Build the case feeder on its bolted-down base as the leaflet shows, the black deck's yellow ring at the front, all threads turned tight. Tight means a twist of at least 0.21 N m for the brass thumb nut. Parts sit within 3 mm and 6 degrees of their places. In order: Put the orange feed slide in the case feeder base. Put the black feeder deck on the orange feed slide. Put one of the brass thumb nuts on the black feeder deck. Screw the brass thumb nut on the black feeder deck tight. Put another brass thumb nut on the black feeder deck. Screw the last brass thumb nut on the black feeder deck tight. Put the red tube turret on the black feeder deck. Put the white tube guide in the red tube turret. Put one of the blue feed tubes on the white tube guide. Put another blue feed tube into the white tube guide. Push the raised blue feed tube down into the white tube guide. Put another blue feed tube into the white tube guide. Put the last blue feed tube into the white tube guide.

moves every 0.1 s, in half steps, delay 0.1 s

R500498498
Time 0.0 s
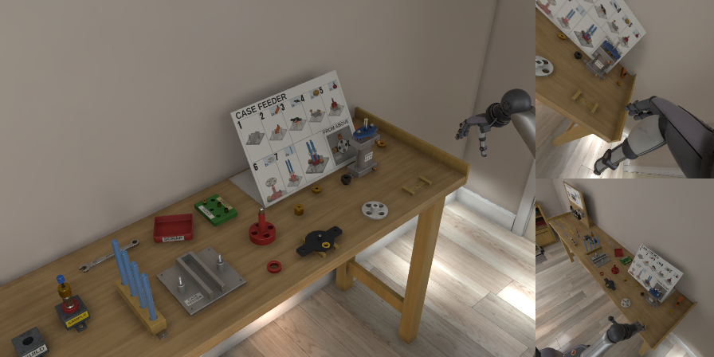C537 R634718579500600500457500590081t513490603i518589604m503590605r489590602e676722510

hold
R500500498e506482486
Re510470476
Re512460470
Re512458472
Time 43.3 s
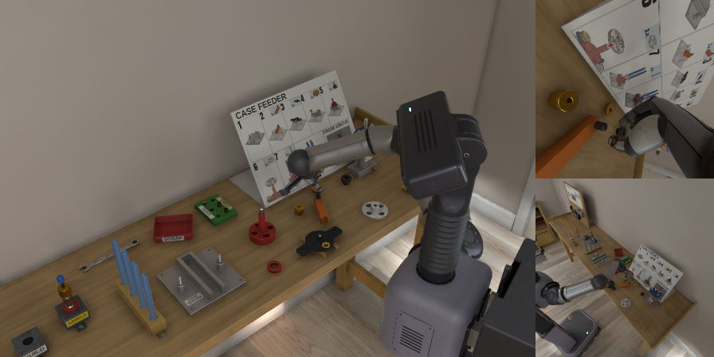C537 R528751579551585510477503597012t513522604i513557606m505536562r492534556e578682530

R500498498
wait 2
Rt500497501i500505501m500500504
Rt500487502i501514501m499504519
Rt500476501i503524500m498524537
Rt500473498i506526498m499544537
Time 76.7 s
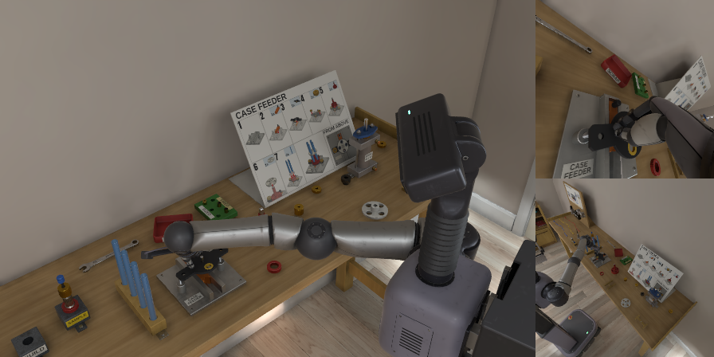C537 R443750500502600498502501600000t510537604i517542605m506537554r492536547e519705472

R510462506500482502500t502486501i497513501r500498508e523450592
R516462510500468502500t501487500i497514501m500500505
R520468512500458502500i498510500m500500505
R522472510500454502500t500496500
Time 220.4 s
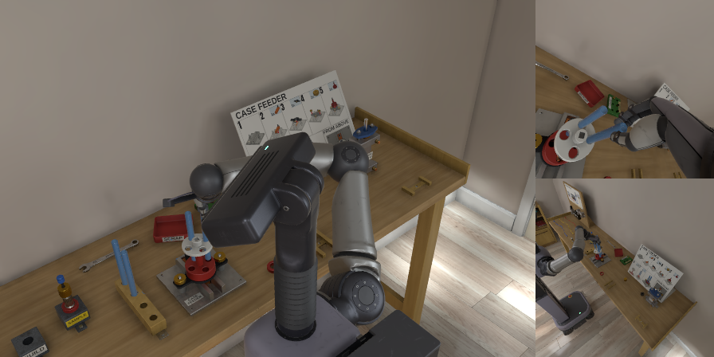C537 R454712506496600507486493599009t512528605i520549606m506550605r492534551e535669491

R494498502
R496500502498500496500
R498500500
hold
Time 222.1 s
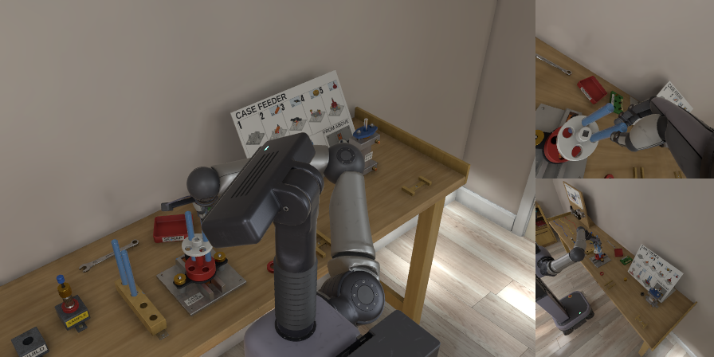C537 R454716507500600504485496599009t512528605i520549606m506550605r492535551e533670491

R498502498
R500500498
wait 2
Rt501505499i499496499m500498499r500500499
Rt500502500i500499500m500499500
Rt500499500i500501500m500501500r500500501
Rt500498500i500502500m500502500r500500501
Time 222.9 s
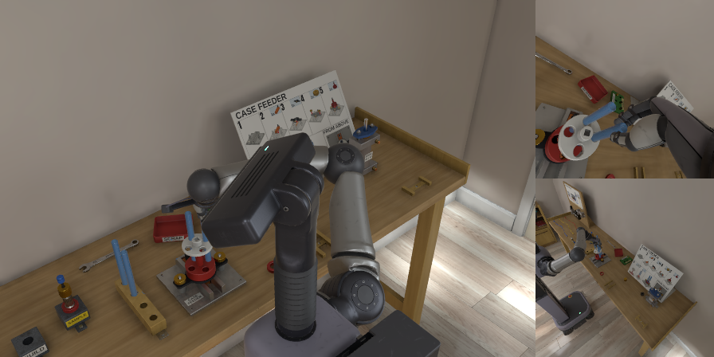C537 R454717506500600504485496599010t512527605i521550606m506551605r492535550e533671492

Rt500497500i500504500m500504500
Rt500496500i500505500m500505500
Rt500496500i500505500r500500502
Rr500499503
Rt501499499r500499503
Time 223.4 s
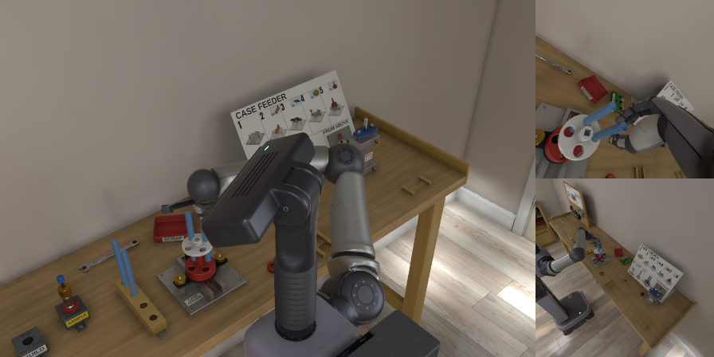C537 R454717506500600504485496599019t512523605i520555606m506556605r492535551e533671492

Rr500500502
Rr500500502
Ri499500499
R498496498
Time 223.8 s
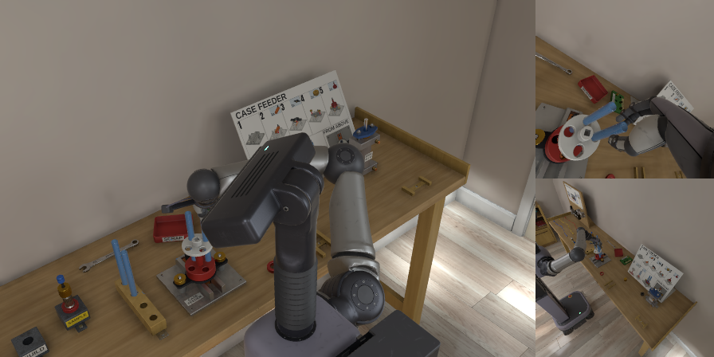C537 R454717506500600504485496599021t513523604i520556606m506556605r492534555e533671492

R498486498
R498472498
R498452496
R490442492500496500500
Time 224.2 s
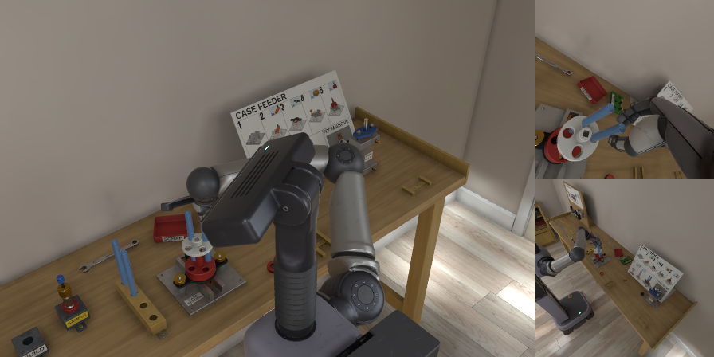C537 R454715507500600504485496599021t513523604i519556605m506556605r492534556e533670491

R460450480498480500500e476488492
R426472467498464498500e454496496
R402496457498452498500e438504499
R392514453498448498500e432508499
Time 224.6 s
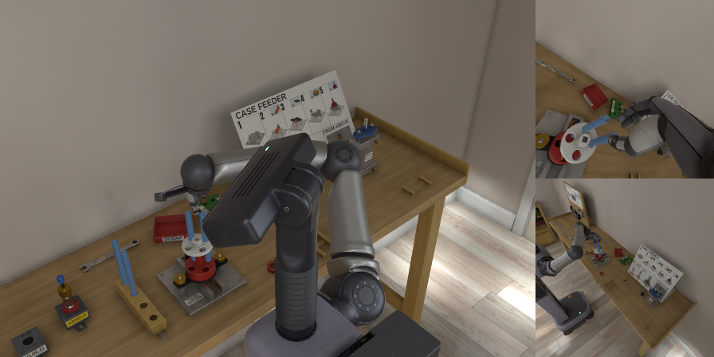C537 R448707504499600503476497597021t513523604i519556605m506556605r492534556e529667490

R392524453498446500500e432514499
R394526453498446500500e430520499
R396528453498448500500
R398530455496450500500
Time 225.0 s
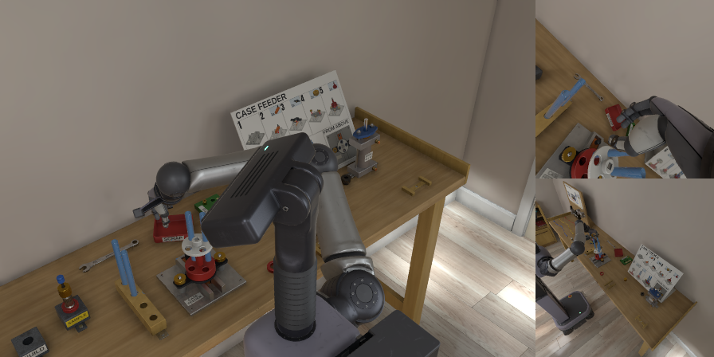C537 R429710496500600502447498585021t513523604i519556605m506556605r492534556e517669489

R410526459496456500500
R424522467498462502500
R444516474500472502500
R460510480500480502500e470520496
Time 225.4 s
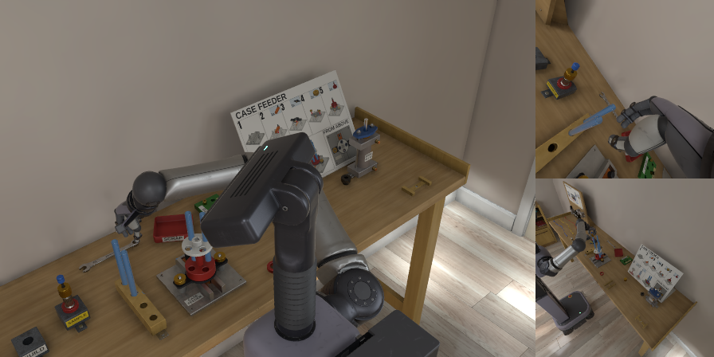C537 R413715489500600500426500567021t513522604i519556605m506556605r492534556e506673487

R478506488
hold
R498500498500498500500
hold
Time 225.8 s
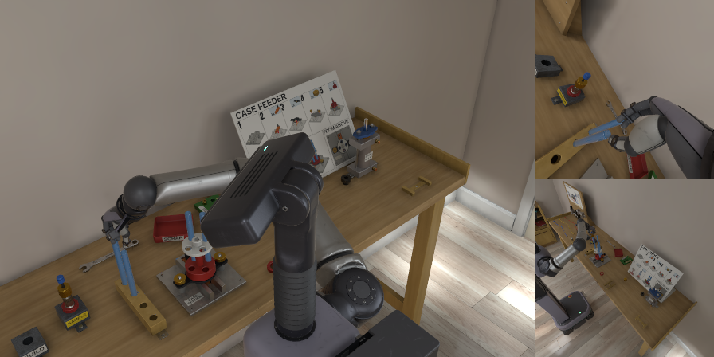C537 R408717486500600500420500560021t513522604i519556605m506556605r492534556e502676487

hold
hold
R504514498t500498500i500501500m500501500
R506530498
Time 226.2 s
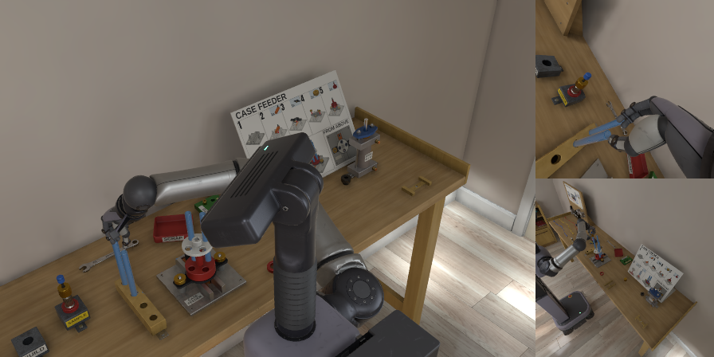C537 R408717486500600500419500559021t513522604i519556605m506556605r492534556e502676487

R506544500t500499500
R504548500
R502544498
R500534498
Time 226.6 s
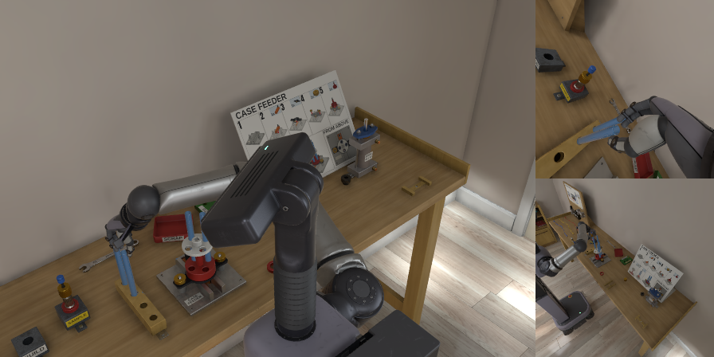C537 R409724487500600500420500559024t513521604i520557605m506557605r492534556e502677488

R500518496
hold
hold
hold
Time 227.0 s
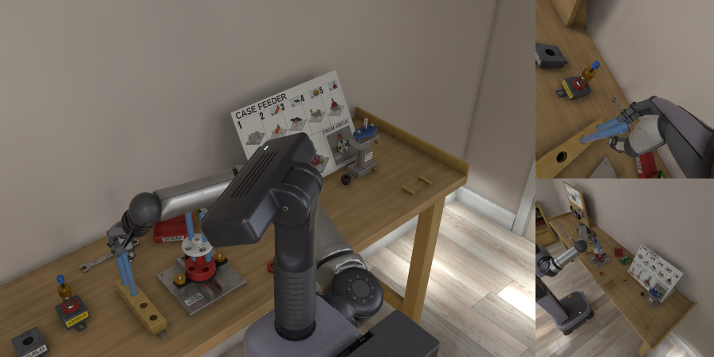C537 R409728486500600500420500559024t513521604i520557605m506557605r492534556e502679488

Rt500504500i500497500m499495500
Rt500505500i500496500
Rm500494500
Rt500504500i500496500m500494500
Rt500503500i500496500m500495500
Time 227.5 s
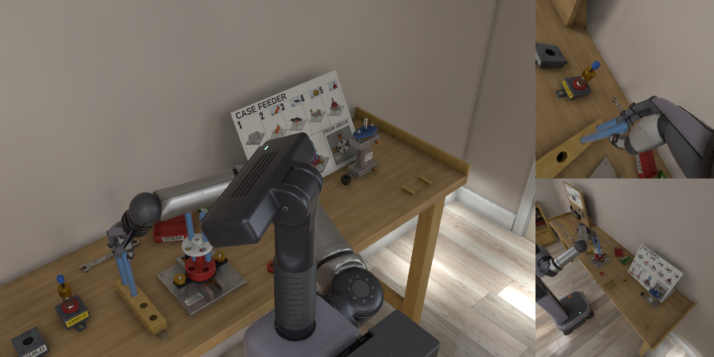C537 R409728486500600500420500559015t513525604i520554605m505552606r492534556e502679488

Rt500503500i500496500m500494499
Rt500499500i500496500m500499499
Ri500495500
Rt500502499i501500500m500498499
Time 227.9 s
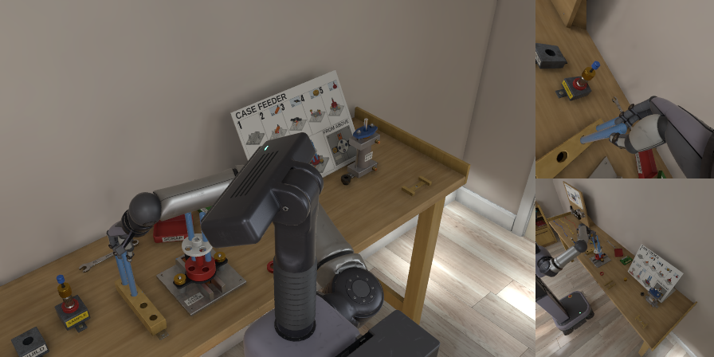C537 R409728486500600500420500559011t513525605i520549605m505549605r492534556e502679488

Rt500508498i500499499m500496499r500500499
R500498498i500500499r500500497
R500484498
R500468498t500505499e502494498
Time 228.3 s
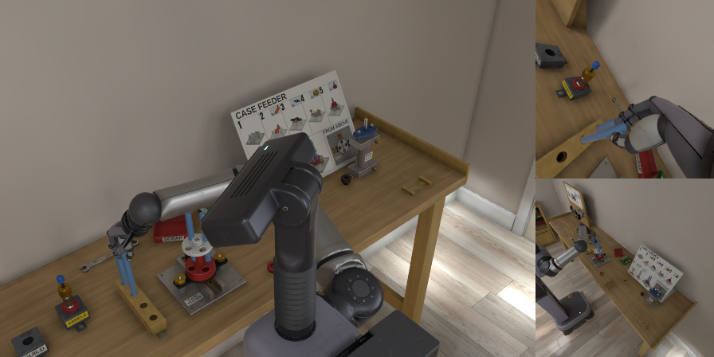C537 R409728486500600500420500559009t513527604i520550605m505548605r492534554e502679488

R504444500i499498499r500500498e506486496
R514428502t500505499e514478496
R540416508502502500500r500501498e540468502
R568410513502504500500t500506499e564464507
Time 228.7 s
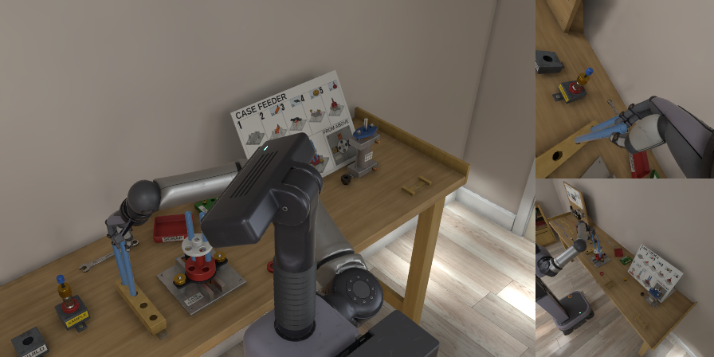C537 R410718487500600500420500559010t513527604i520550605m505548606r492534551e503677488

R590408519502506502500e584466511
R600406521500506502500m500496498r500501499e592470511
R602408523502506502500t501507498e594476507
R602412523502506502500i500497500m499495498r499500499e592480503
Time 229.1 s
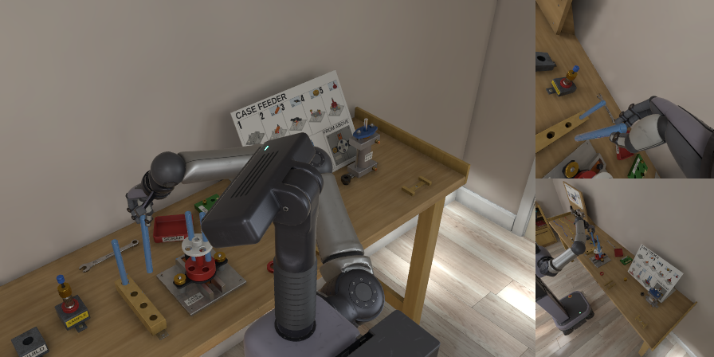C537 R425703491498600501422498562009t513527605i520550605m506548605r492535550e516671489

R604420523502506502500r499500499e592486499
R606428523502506500500t500507498e590494499
R598450521502506500500i499497499r500500499
R582476517
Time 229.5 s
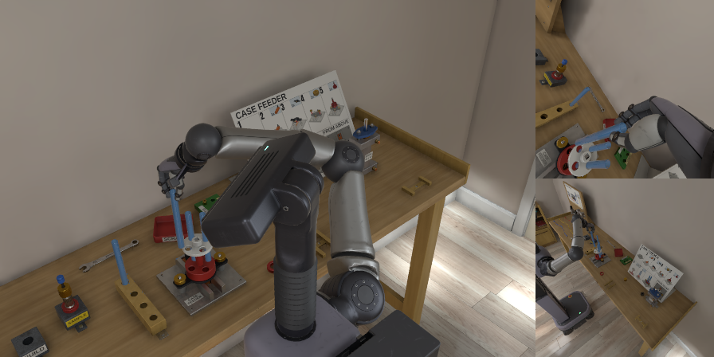C537 R443689496497600502424496565009t514527605i520550606m505547605r491535549e532668490

R552502510
R524520504
R506520500
hold
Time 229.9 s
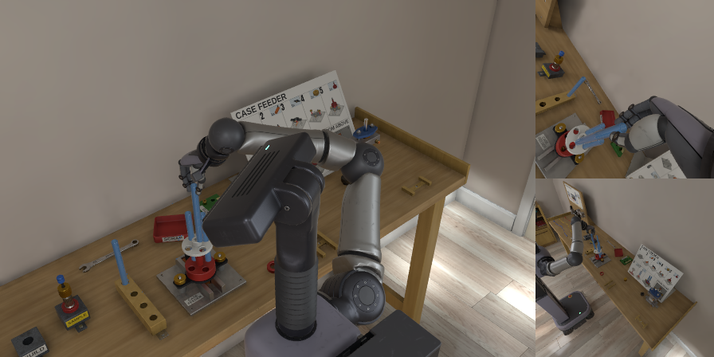C537 R452689498497600503425496566009t514527605i520550605m505547605r491535548e542670490

hold
Rt499507498
hold
hold
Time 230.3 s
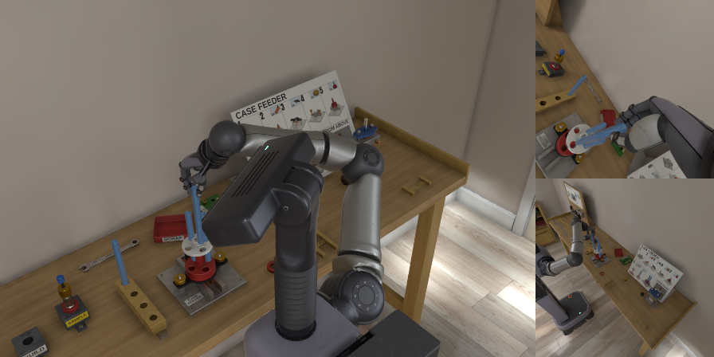C537 R453690498497600502425496566009t513527605i520550605m505547605r491535548e543670491

hold
R496500496
hold
hold
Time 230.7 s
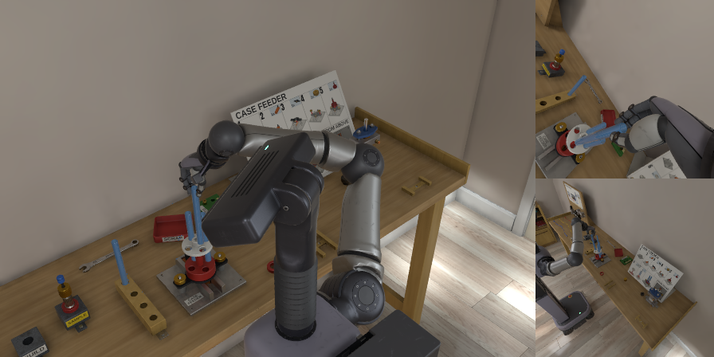C537 R452690498497600502425496566009t513527604i520550605m505547605r491535548e543670491

R498498498
hold
hold
R502508496t498506498
R504516494
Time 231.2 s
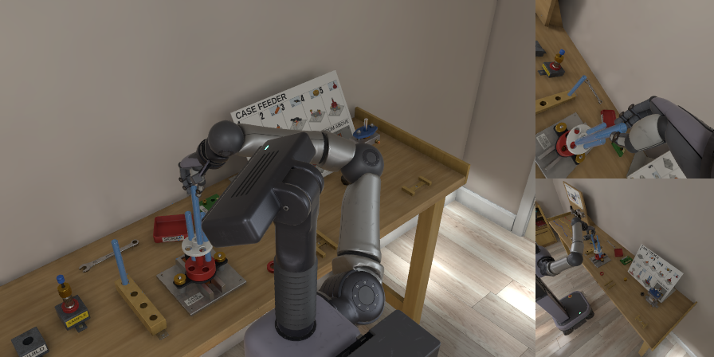C537 R452690498497600502425496566009t513527604i520550605m505547605r491535548e543670491

R504520494
R502518494
R500512496
hold
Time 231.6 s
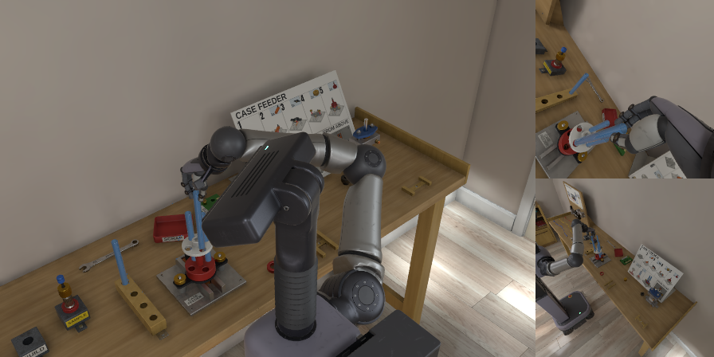C537 R453694497497600503425496566009t512527604i520549605m505547605r491535548e544671491

hold
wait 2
R498502500
R496504504t501507498
R496508504
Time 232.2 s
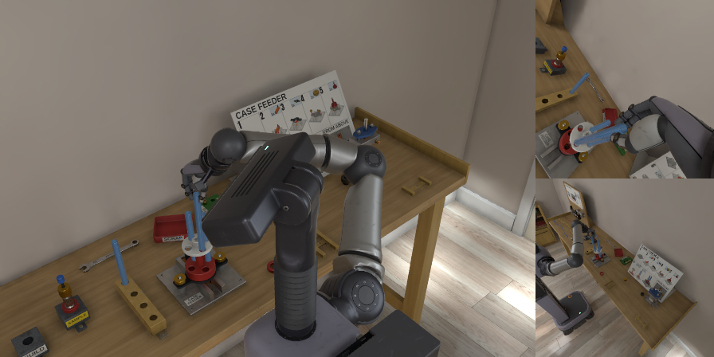C537 R453694497497600502425496566009t512527604i520549605m505547605r491535548e544672491

R498508502
R498510498
R500510498
R498510496
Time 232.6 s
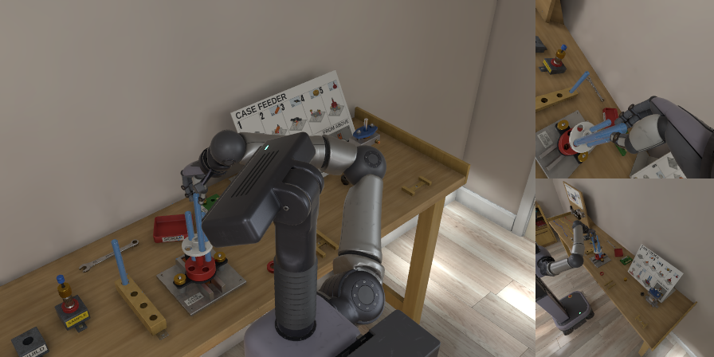C537 R453696498497600502425496566009t513527604i520549605m505547605r491535548e544672492

R498510498
hold
hold
R500500496
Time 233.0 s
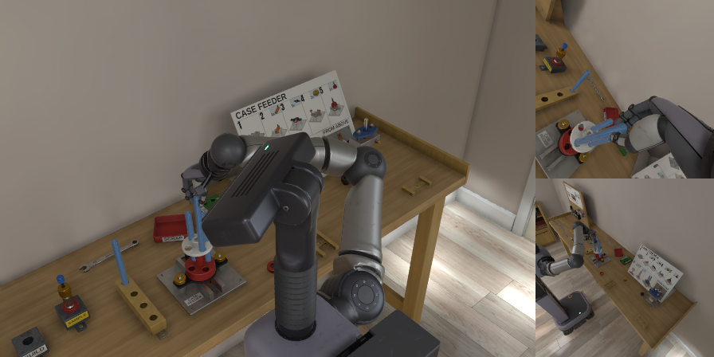C537 R453698498497600503425496566009t513527604i520549605m505547605r491535548e545673492

hold
hold
R496518496e498512506
R494538494e500520510
R494554496
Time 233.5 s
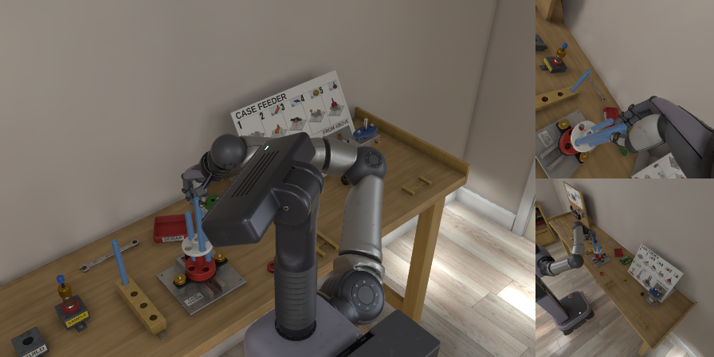C537 R453699498497600503425496566009t513527604i520549605m505547605r491535548e545673492

R496558496
R498550498
R498538496
R498522496
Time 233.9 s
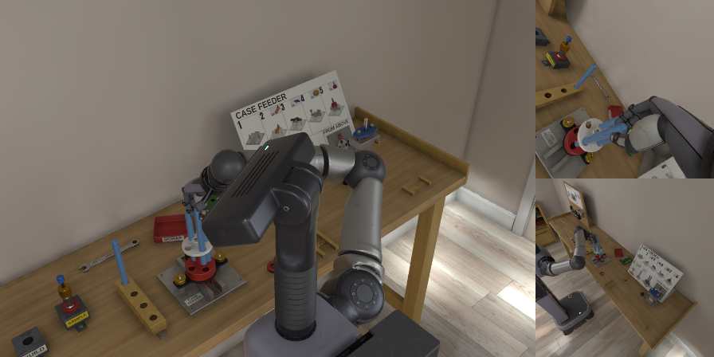C537 R452708498497600503425496566009t513527604i520549605m505547605r491535548e545677494

hold
R500502498
R500500498
hold
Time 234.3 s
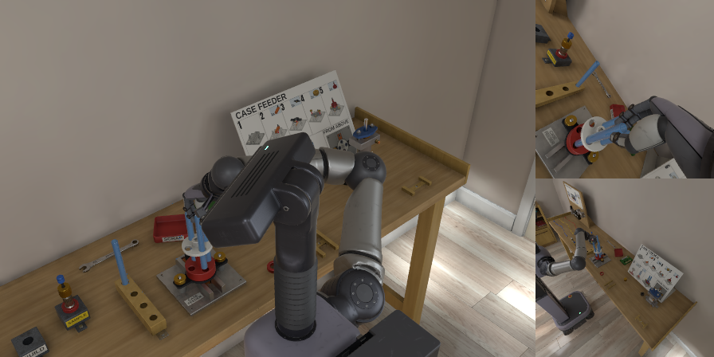C537 R452711498497600503425496566009t513527604i520549605m505547605r491535548e545678494

hold
R498504498
R500508498
R500512498
R500512498
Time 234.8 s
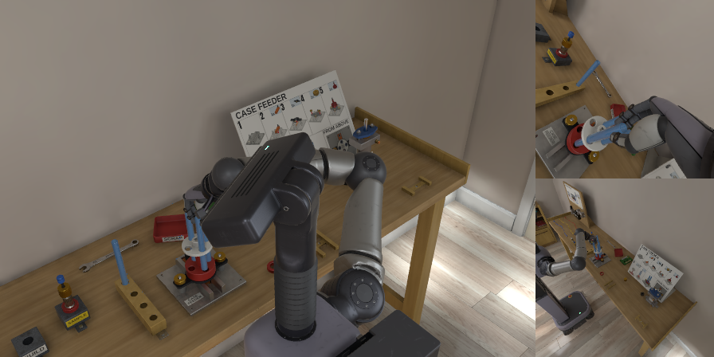C537 R452712498497600502425496566009t513527604i520549605m505547605r491535548e545678494

R498512498
R498512498
R498512498
R498512498
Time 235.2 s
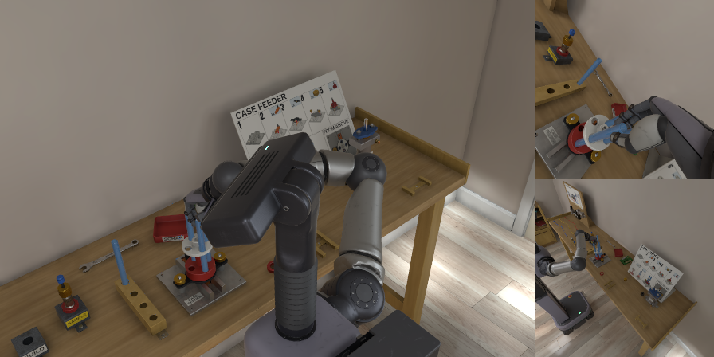C537 R452715498497600503425496566009t513527604i520549605m505547605r491535548e546679494

R500512498
R500512498
hold
R498504498
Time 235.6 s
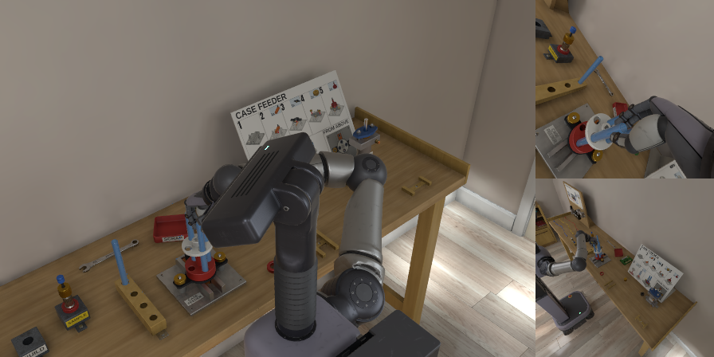C537 R452717498497600503425496566009t513527604i520549605m505547605r491535548e546680495

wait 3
Rt500503500i500499500m500497499
Rt500499500i500499500m500499500
Rt500499500i500501500m500502500
Rt500498500i500503500m500503500
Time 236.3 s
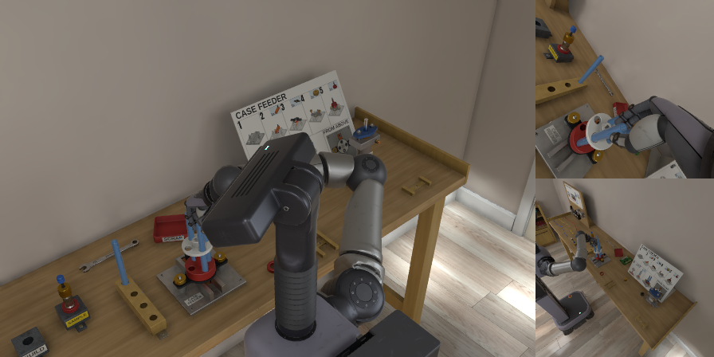C537 R452717498497600502425496566010t513526605i520550605m505548606r491535548e546680495

Rt500497500i500505500m500504500
Rt500496500i500505500m500507500r500499502
Rt500498500i500504500r500499504
Rr500499505
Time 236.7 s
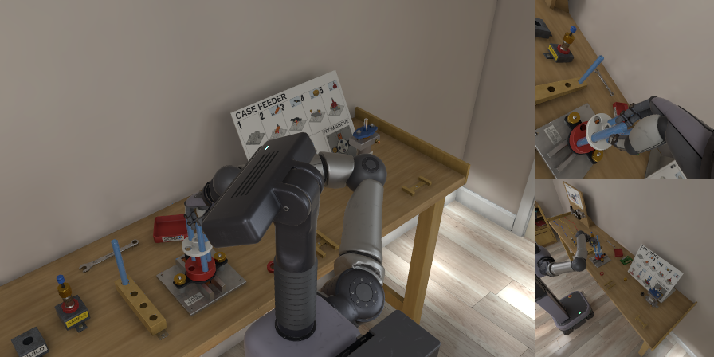C537 R452717498497600502425496566018t512523605i520554605m505552606r491535549e546680495

Rr500500504
Rm501501500r500500503
R498492496
R498480496
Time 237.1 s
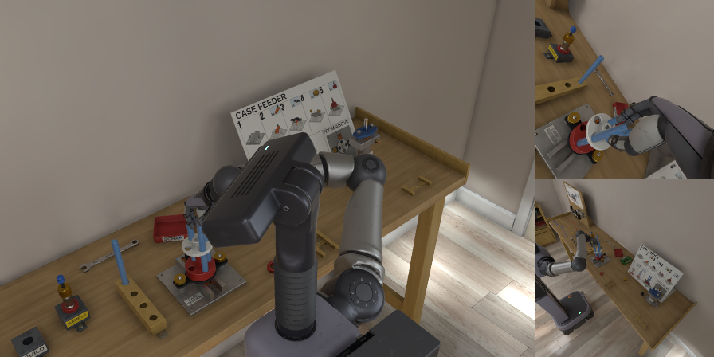C537 R452717498497600502425496566021t512522605i520556605m505556606r491534554e546680495

R498460498
R496442498e494484494
R474446498e472480496
R436468495498498500500e436480501
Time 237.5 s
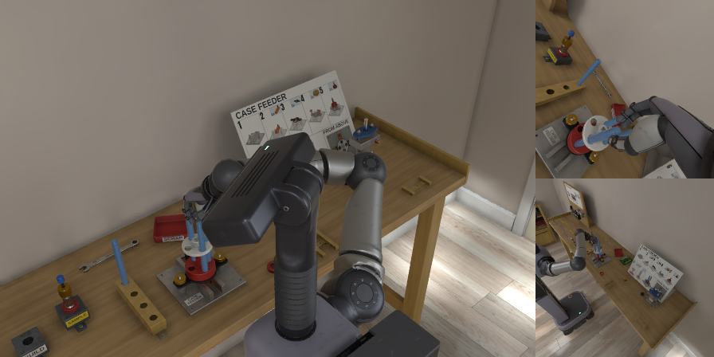C537 R452712498497600503425496566022t512522605i520556605m506557606r491534555e545678494

R402496495498496498500e406482503
R382514495498494498500e390488499
R378522495500494498500e386496495
R378524495500494500500e386504489
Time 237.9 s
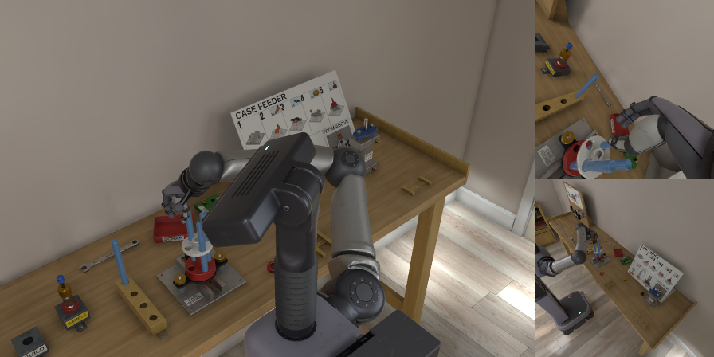C537 R438709497498600501424498564022t512522605i520556605m506557606r491534555e532674494

R380524495500494500500
R382524495500494500500
R390524495500496500500
R404520495500496500500
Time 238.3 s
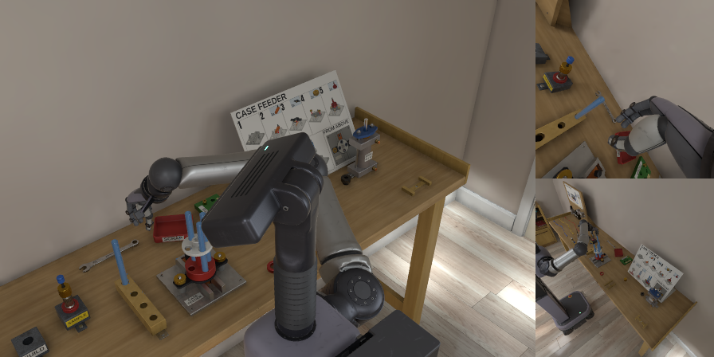C537 R417713497499600500421499562022t512522605i520556605m506557606r491534555e511675491

R426516497500496500500
R446510496
R466506498
hold
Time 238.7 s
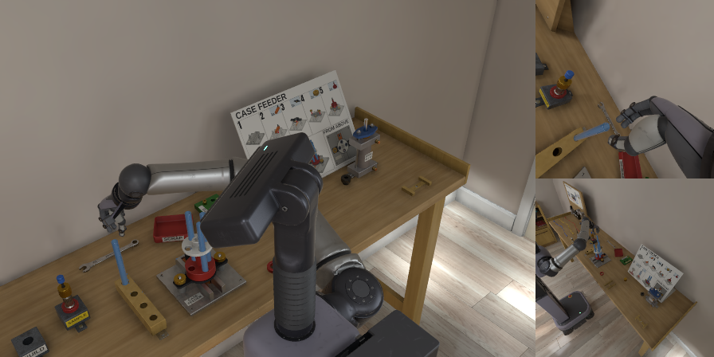C537 R403716496500600500420500560022t512522605i520556605m506557606r491534555e498678485

R494500498
hold
hold
hold
hold
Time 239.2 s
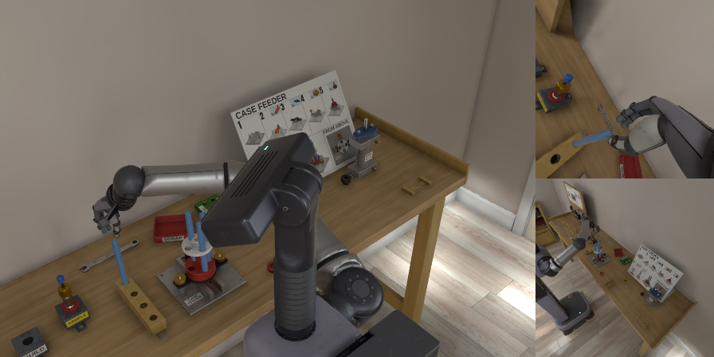C537 R401717496500600500420500560022t512522605i520556605m506557606r491534555e495679484

R502498498
hold
R502496498
Re500508504
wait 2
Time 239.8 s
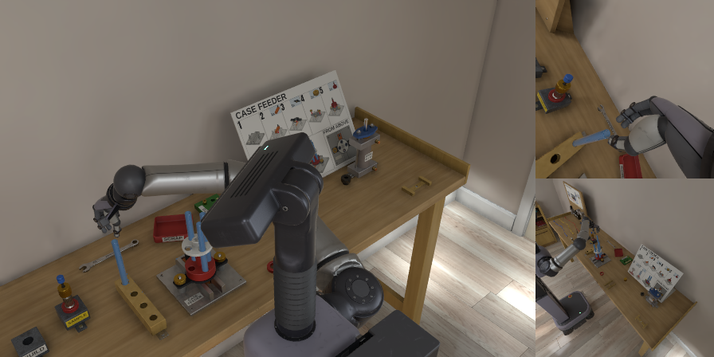C537 R401716496499600500420499560022t512522605i520556605m506557606r491534555e496679484

R502510498t500499500i500502500m500501500
R502520498
R502534498i500501500
R502538500498498498500
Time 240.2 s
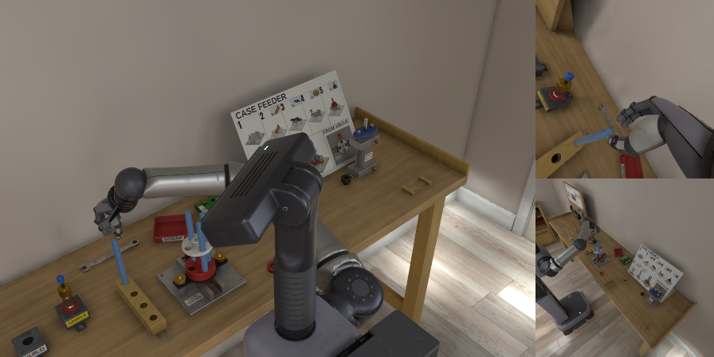C537 R401719496500600500420500560023t512521605i520558605m506557606r491534555e496680485

R502540498
R500538498
R500530498
R500520498
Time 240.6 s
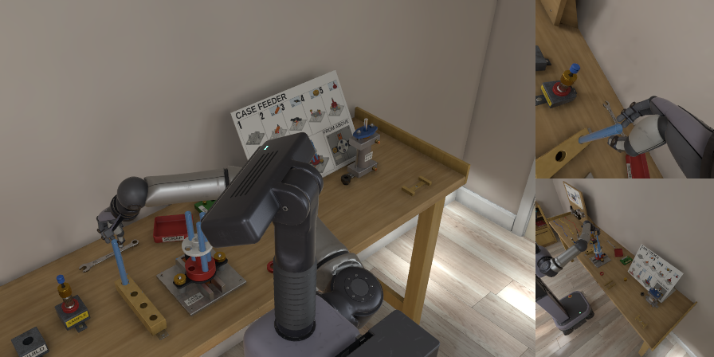C537 R401726496500600499419501559024t512521605i520558605m506558606r491534555e496682486

R502512498
hold
hold
hold
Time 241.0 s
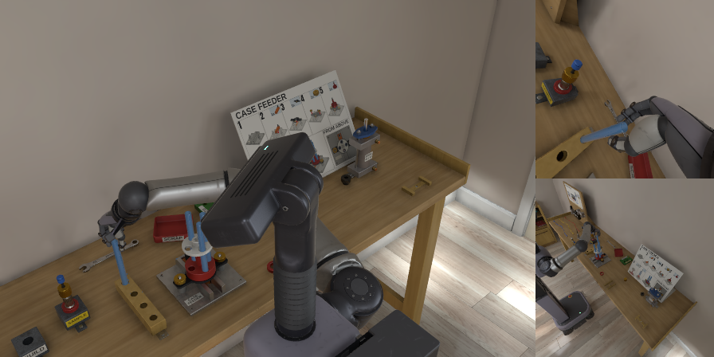C537 R401728496500600499419501559024t512521605i520558605m506558606r491534555e496683487

Rt500505500i500495500m500495500
Rt500506500m500494500
Ri500494500m500494500
Rt500505500i500494500m500494500
Rt500505500i500494500m500494500
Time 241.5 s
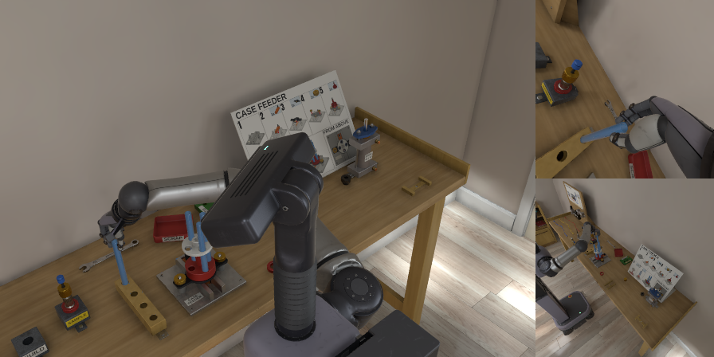C537 R401728496500600499419501559013t513527605i520552606m506552606r491534555e496683487

Rt500501500i500497500m500493500
Rt501505498i500498499m499498498
Rt501510496i499497498m499497497r500500498
R500496498t501509497m500499498
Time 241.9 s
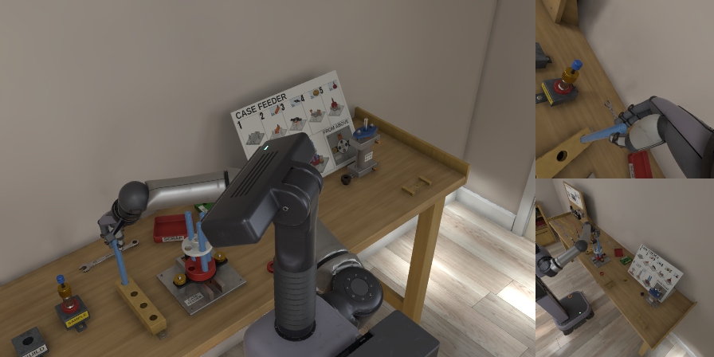C537 R401728496500600499419501559010t513527605i520549606m505548606r491534555e496683487

R500484498t500508498i499496499m500497499r500500498
R500468498i499495499m500496499r500500498
R504448496r500500498e502484494
R512430498502502500500e510474494
